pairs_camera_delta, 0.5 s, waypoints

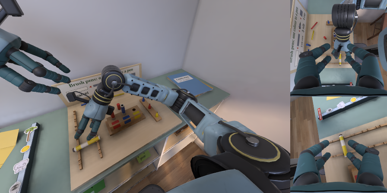R -217 120 364, -53 81 26, -29 -46 84, 44, tips 19 -30 131, 19 30 131, -19 29 131, -19 -30 131. L -217 -45 251, 49 42 76, 51 57 -64, 39, tips 19 28 131, 19 -28 131, -19 -28 131, -19 28 131. Base. Camera 470, 0 -75 -67

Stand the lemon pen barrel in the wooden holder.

R: position x=-30 y=+43 z=+27 rotation rx=+11.3 ry=-13.4 rz=-4.6 grip=-1 thumb thumb_x=+0 thumb_y=+0 thumb_z=+0 index index_x=+0 index_y=+0 index_z=+0 middle middle_x=+0 middle_y=+0 middle_z=+0 ring ring_x=+0 ring_y=+0 ring_z=+0 | L: thumb thumb_x=+0 thumb_y=+0 thumb_z=+0 index index_x=+0 index_y=+0 index_z=+0 middle middle_x=+0 middle_y=+0 middle_z=+0 ring ring_x=+0 ring_y=+0 ring_z=+0 | base forward=+0 left=+0 turn_left=+0.0
